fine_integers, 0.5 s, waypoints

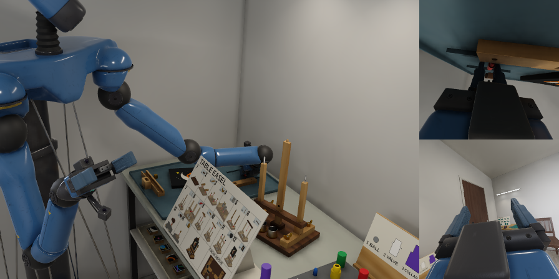R 528 -278 522, 80 -11 59, -14 -99 0, 94. L 361 734 24, -56 43 -71, -62 -79 1, 23. Base. Camera 1115 -876 943, -47 79 -40, 85 52 3
52820,-27837,52175,13649,-961,26839,9400,36133,73399,2396,-25534,8852,10525,2262,0,0,0

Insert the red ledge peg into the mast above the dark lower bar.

52751,-27822,52212,13642,-961,26842,9400,35454,73949,2298,-29815,10369,-401,2262,-8,8,1
